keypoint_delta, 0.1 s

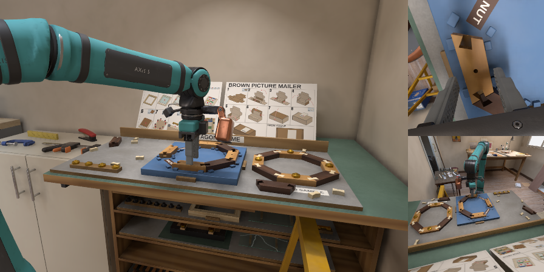R -34 266 729, 0 100 0, 24 0 97, 47. Base. Camera 338, 0 26 96, 100 -1 0

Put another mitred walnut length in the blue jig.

R542491483500499499501499499 B500500500
